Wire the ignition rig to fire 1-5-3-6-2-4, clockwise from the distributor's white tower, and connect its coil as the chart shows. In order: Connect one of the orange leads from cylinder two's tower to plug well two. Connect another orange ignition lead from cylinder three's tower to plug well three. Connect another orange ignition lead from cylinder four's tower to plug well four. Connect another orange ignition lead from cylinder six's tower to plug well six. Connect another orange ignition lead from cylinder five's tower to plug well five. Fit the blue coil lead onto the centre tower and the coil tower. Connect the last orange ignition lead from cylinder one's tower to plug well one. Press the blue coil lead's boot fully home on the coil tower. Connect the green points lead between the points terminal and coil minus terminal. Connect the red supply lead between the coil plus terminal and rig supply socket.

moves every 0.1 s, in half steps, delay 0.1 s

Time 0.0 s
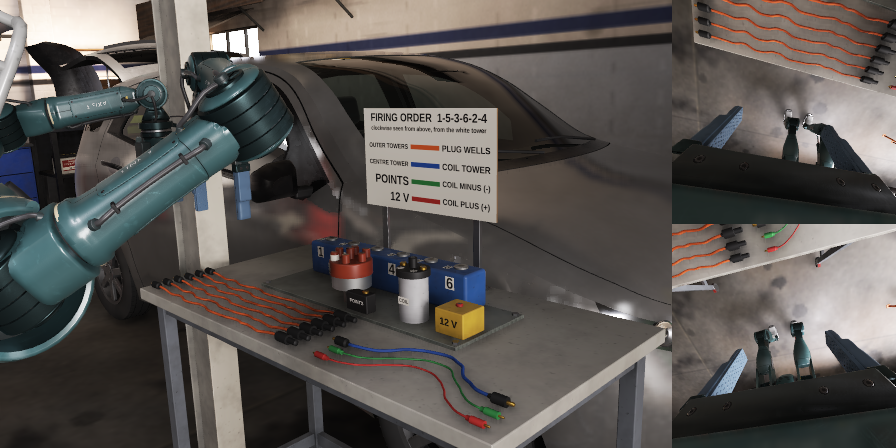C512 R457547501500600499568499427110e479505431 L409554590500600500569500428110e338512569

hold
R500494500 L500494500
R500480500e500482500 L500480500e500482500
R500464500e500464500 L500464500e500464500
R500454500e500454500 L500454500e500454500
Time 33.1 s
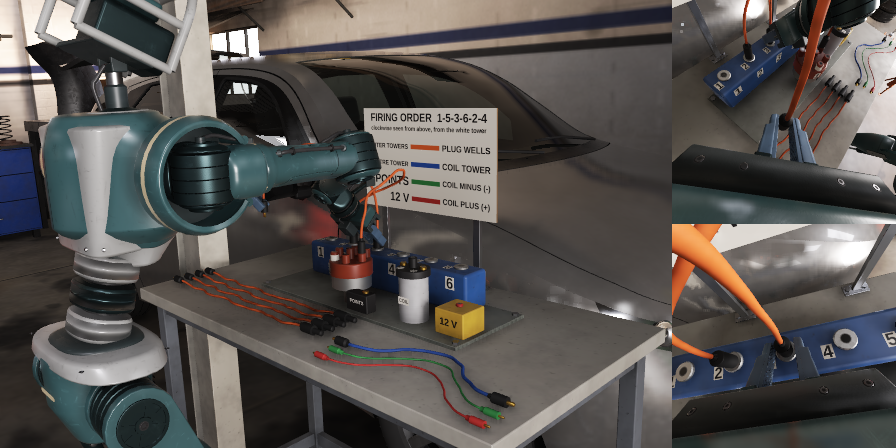C512 R524595637552572547567500426027e511531542 L456571641566573480471500404016e346526647

R466464468e514464483 L542500470501484498500
R448454450e518452476 L559500456501476498500
R437450435500496500500e524450463 L568500448500474500500
R436452424500490500500e527458457 L573500446500472500500
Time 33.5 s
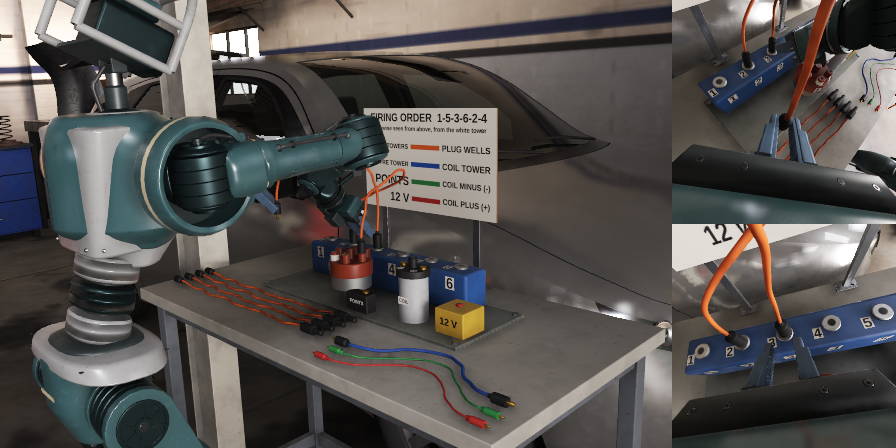C512 R514586627551571548568500427027e515522536 L469571632568572490486500401016e357523650

R441462418499484502500e530464447 L573502446500470500500
R448466413499478502500e532464435 L576502449501472498500
R462472409498472499500e534470421 L575506456501474498500
R475478407498466499500e537476402 L575514465498476499500
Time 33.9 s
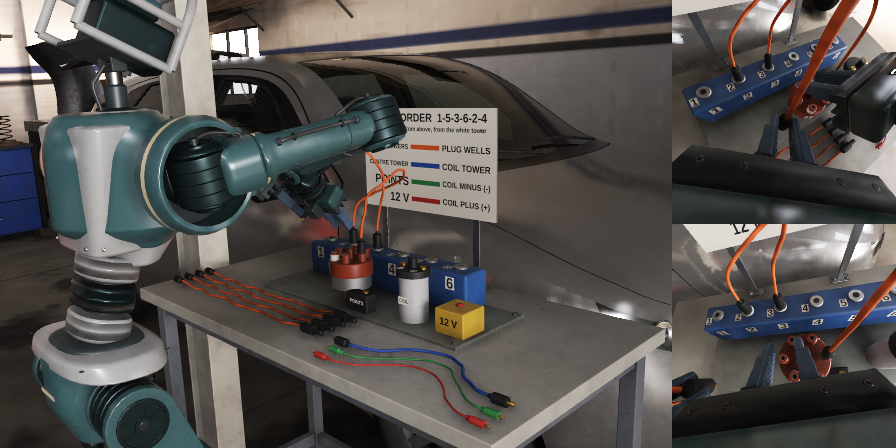C512 R503578608543571555579500439027e522514522 L485572621569572505506501400016e381520652

R494484405497462500500e537484381 L579520473498480499500
R516492405498458499500e532494356 L578526483501484498500
R531500406500454500500e519502334 L574530490501488498500
R541506409499454502500 L566530497500492500500
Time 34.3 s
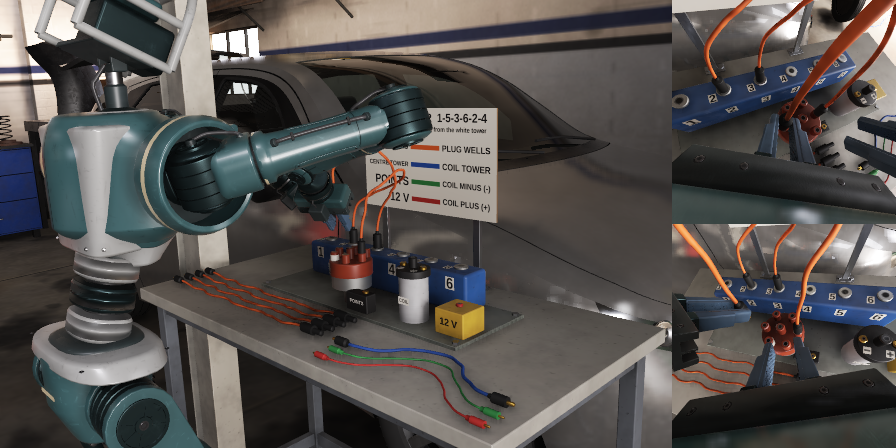C512 R505576588524572565594500466027e529512491 L502577617568572513519500402016e401523648

R542506417497458500500 L551524502500496500500
R539506428500462500500 L531518503
R535506438500466500500 L519510503501498498500
R529504451500474500500 L510506501
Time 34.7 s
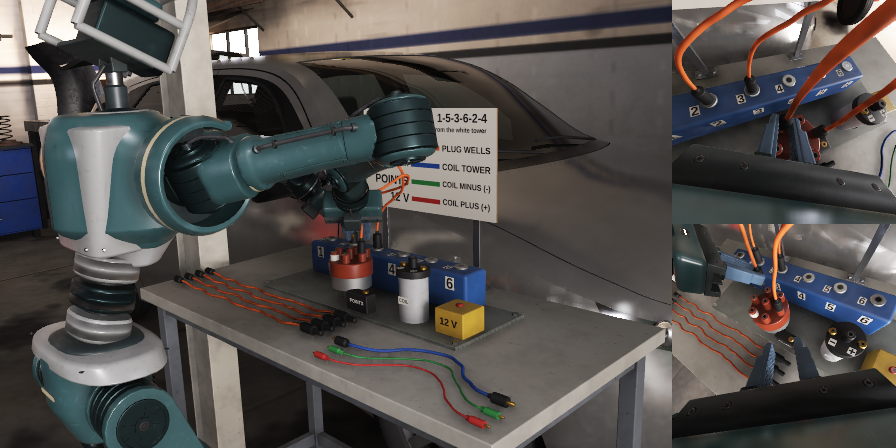C512 R513577571503572569600500495027e524515463 L510581617568572515521501402016e409527645

R521502463500480500500
R510502479498488499500e491520471
R504500493e498512487
hold
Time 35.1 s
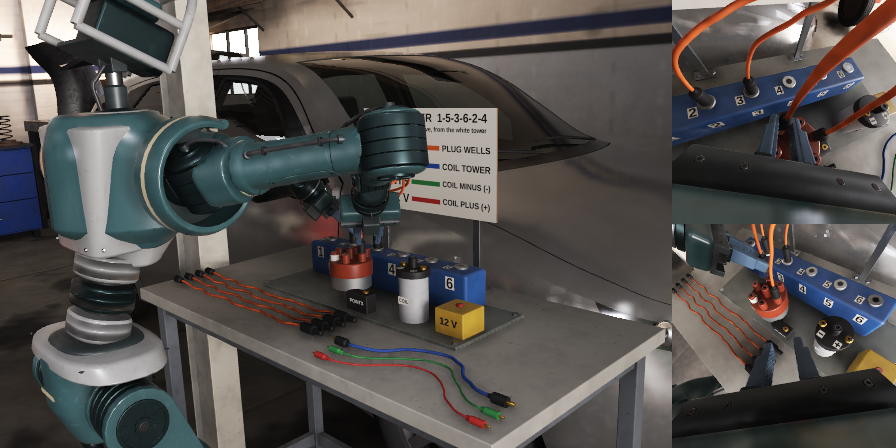C512 R516577566497572569600500504027e521518456 L511582617568571515521501402016e409527645

hold
L499506502497500500500
L499514502
L499524502
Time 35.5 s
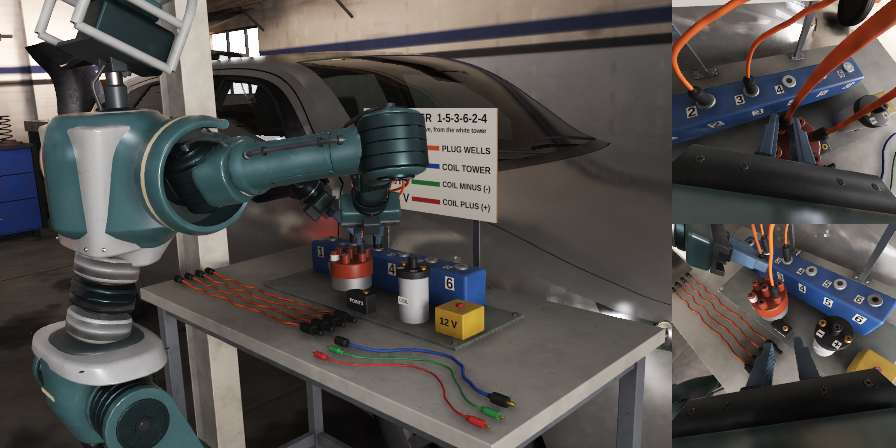C512 R516577566497572569600500504027e522518456 L511583617568572514521500402016e409528645

L500532500
L500522500
hold
hold
